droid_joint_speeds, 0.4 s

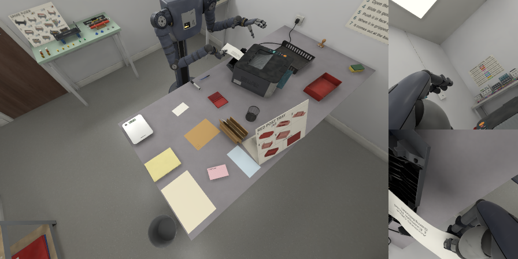R joints 19 2 -57 106 43 -67 151, 329 235 147, -4 100 0, 1 0 -100, 0, tips 15 40 126, 22 52 126, 4 51 126, -12 47 122, -27 49 110. L joints -22 21 37 133 40 -24 -4, 455 441 300, 85 14 -50, -49 -9 -87, 96, tips 15 13 123, 21 -106 124, 4 -106 126, -12 -107 122, -28 -104 102. Torso joints 711. Base. Camera 1263 -717 1084, -42 25 -87, 57 82 -4

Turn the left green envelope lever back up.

[0.02, 0.17, 0.09, 0.56, 0.08, -0.33, 0.27, 1.00, 0.000, 0.000, 0.000, 0.000, 0.000, 0.000, 0.000, 0.000, 0.000, 0.000, 0.000, 0.000, 0.000, 0.000, 0.000, -0.14, -0.13, -0.12, -0.06, -0.04, 0.34, -0.14, 0.00, 0.000, 0.000, 0.000, 0.000, 0.000, 0.000, 0.000, 0.000, 0.000, 0.000, 0.000, 0.000, 0.000, 0.000, 0.000, 0.002, 0.000, 0.000, 0.000]
